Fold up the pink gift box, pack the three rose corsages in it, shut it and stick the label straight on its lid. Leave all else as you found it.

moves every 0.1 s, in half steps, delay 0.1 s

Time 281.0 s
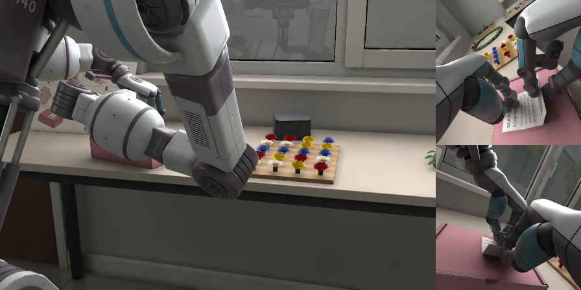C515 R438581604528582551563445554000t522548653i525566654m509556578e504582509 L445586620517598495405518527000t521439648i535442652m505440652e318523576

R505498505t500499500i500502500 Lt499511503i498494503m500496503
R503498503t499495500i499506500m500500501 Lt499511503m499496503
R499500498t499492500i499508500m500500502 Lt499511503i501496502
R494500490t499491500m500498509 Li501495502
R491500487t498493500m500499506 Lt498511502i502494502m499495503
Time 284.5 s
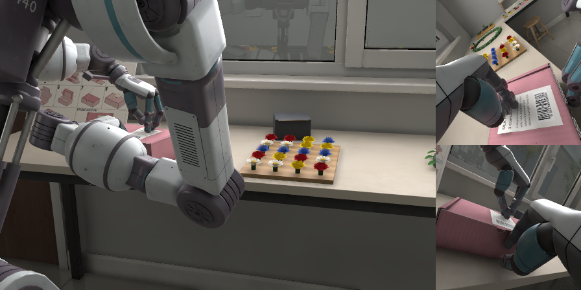C515 R428597589528582551563445554004t521540654i524575655m509554593e496593496 L444586616517598496405518527000t519439645i533441654m504438653e315522574

L481512472m499496503
R501502502 L481512472
L481512472
L483512471
Ri500501500 L482512473
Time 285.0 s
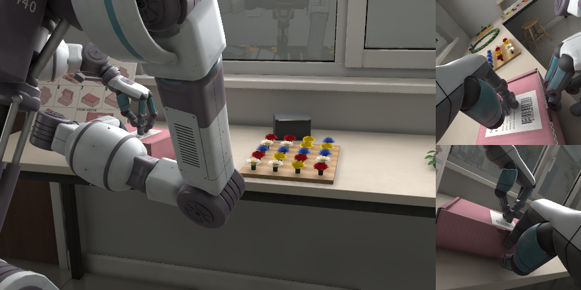C515 R428597589528582551563445554004t521540654i524575655m509554593e496593496 L440586610517598496405518527000t519440645i533442654m504438653e311519572

L482506473
L483500477
Ri500502500 L490482485
L495468495
L500472500
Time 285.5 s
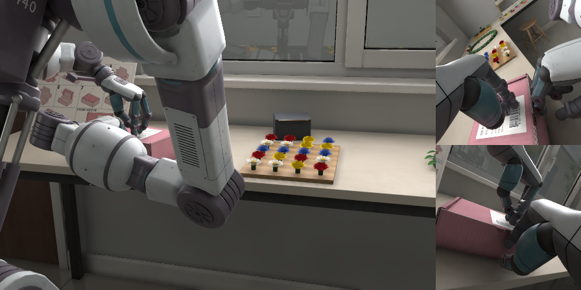C515 R428597590528582551563445554005t521540654i524575655m509554593e496593496 L437584605517598496405517527000t519440645i533442654m504438654e306517568

L500488500
hold
Ri500499500 L499500502
hold
hold
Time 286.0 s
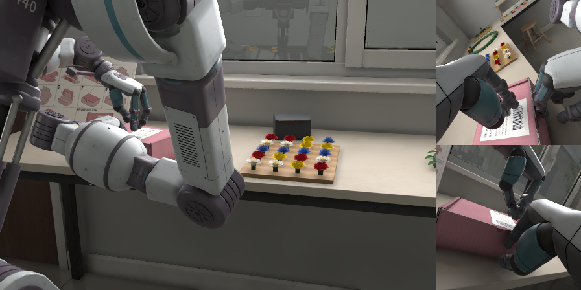C515 R428597590528582551563445554005t521540654i524576655m509554593e496593496 L437582605517598495405517527000t519440645i533441654m504438654e306516568

R499500498
R499498498
R499498498 Li502493502
hold
Li499498500
Lt501491498i498505498m501504498
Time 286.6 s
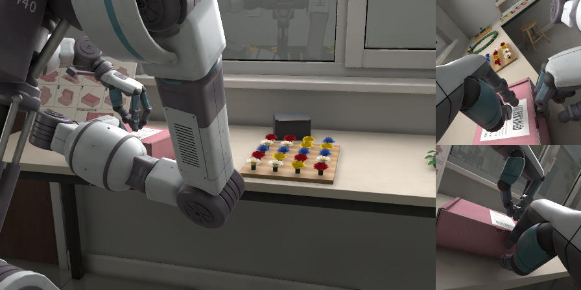C515 R428597589528582551563445554004t521540654i524575655m509554593e496593496 L437582605517598495405517527000t517450648i535437655m503435655e306516568

R495496488t500498500i499503500 L498486501t502493499i498502499m501501498
R484486467t500494500i499506500 L493458502t501508502i500487503m500489500
R485468446t500491500i499509500e486516474 L472440505t501526503i502470504m499480502
R505446435t501489500i499511500e494520461 L437440512t501531503i502468504m500476502
R528432433t501489500i499512500e504522455 L408448519t501522502i500477501m502485500
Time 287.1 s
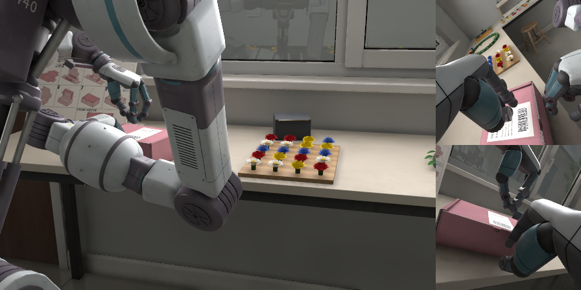C515 R426593582527582551563445554015t521533654i523582655m509554593e494595491 L433573606517598495405517527019t518463651i533424658m503422656e302510565

R538426434t500491500i499509500e503524449 L397452522t501510501i498484499m502489499
R542426435e488530435 L397456522t502502501i498494498m501494499
R542424437e471534416 L399456523i498499498
R538432442e456534410 L407460521i499502498
R532442451e449528414 L423466517i499501499
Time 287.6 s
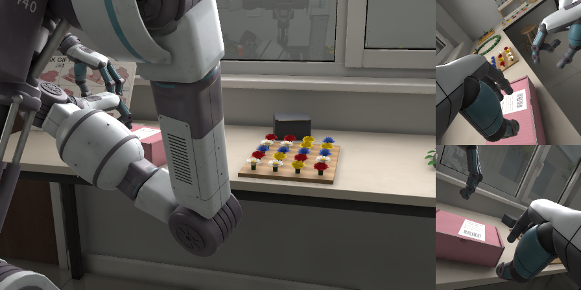C515 R435574565527582551564446555030t521523654i522593655m509554593e490603473 L407561612517598496405518527051t520478652i531406656m505407655e289496553

R523464467e457520437 L447478513t501500500
R512482487e477508469 L475490508
L495500503t502499501i499500500
Lt501499501
hold
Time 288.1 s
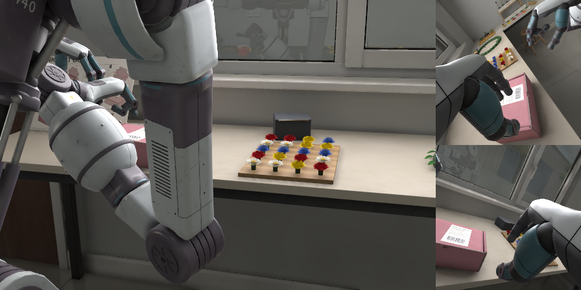C515 R439567559527582551564445554030t521523654i522593655m509554593e484605465 L398556614517598495405518527050t521478653i530406655m505406655e287493550

Lm501501499
hold
L498500499
hold
hold
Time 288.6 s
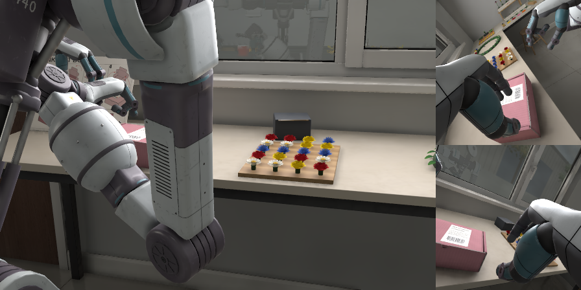C515 R439567559528582551563445554030t521523654i522593655m509554593e484605465 L398556614517598495405517527049t521477653i530406655m506407654e287493550

hold
hold
hold
hold
hold
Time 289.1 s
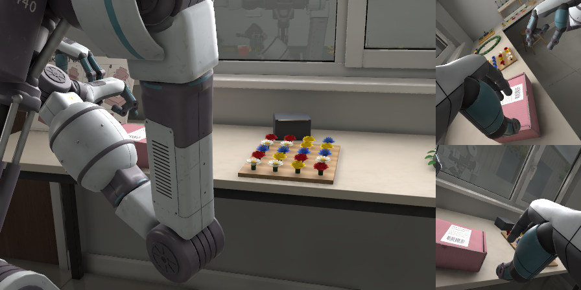C515 R439567559528582551563445554030t521523654i522593655m509554593e484605465 L398556614517598495405517527049t521477653i530406655m506407654e287493550

done
